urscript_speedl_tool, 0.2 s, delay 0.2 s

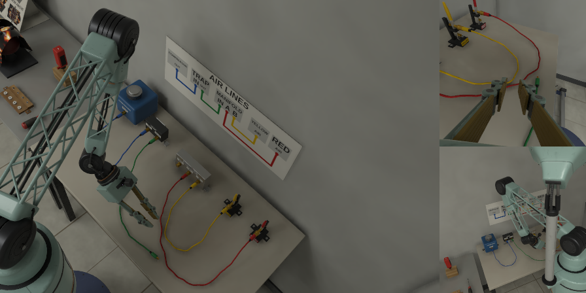R -65 1537 644, 63 69 -36, -49 1 -87, 29. Base. Camera 2455, 12 83 55, 99 -14 0

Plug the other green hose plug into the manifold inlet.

speedl(in_tool([0.015, 0.113, 0.148, -0.46, -0.01, 0.44]), a=5)
rq_move(212)
set_base([0.000, 0.000, 0.00])
